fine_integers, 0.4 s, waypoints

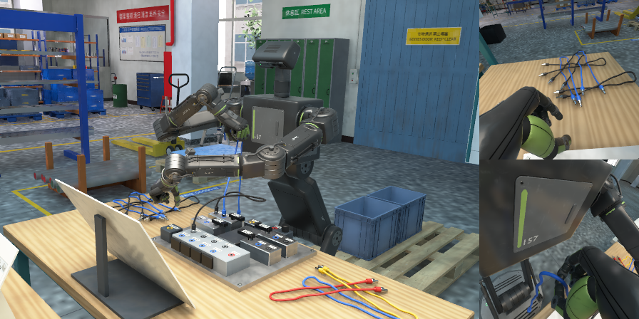R 204 -51 297, -24 -13 -96, -50 86 1, 0, tips 17 39 106, 20 48 107, 6 45 63, -10 43 56, -22 42 51. L 501 -73 119, -47 -12 -87, -26 97 0, 15, tips 15 -26 124, 15 -69 126, 6 -43 74, -10 -40 66, -22 -38 59. Base. Camera 1358 1113 612, -69 -69 -23, -71 70 3
20444,-5118,29698,7523,-27701,929,0,1664,3894,10630,2038,4841,10745,647,4487,6278,-1011,4289,5597,-2163,4183,5122,50084,-7344,11937,3474,-26135,870,1493,1474,-2601,12433,1534,-6866,12587,628,-4321,7374,-985,-4041,6608,-2158,-3845,5905,0,0,0

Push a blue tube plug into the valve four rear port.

21556,-4736,30528,7527,-27760,998,0,1822,4506,10294,2153,4215,10269,645,4411,6338,-1058,4247,5614,-2112,4178,5112,50026,-7363,11970,3476,-26140,863,1490,1464,-2552,12451,1561,-6785,12573,623,-4320,7382,-989,-4055,6615,-2110,-3856,5825,14,-11,-2
